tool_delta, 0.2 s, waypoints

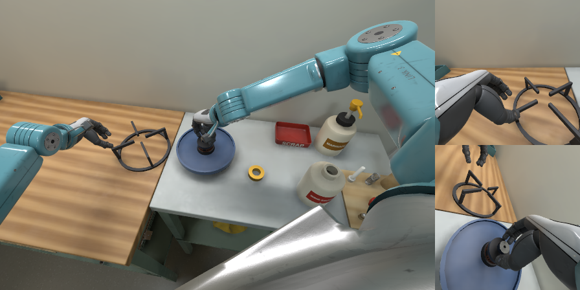R -41 509 430, 0 100 0, -64 0 77, 38, tips 14 20 124, 24 74 125, 6 72 125. L -355 495 409, 37 91 22, 51 0 -86, 37, tips 15 -21 124, 21 -72 125, 4 -73 125. Base. Head -28 52. Camera 608, 0 79 62, 100 0 0

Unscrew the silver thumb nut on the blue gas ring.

R500499500500500505495t501503501i500497501m500499500 L500500500500500500499t500501500i500500500m500500500 B500500500
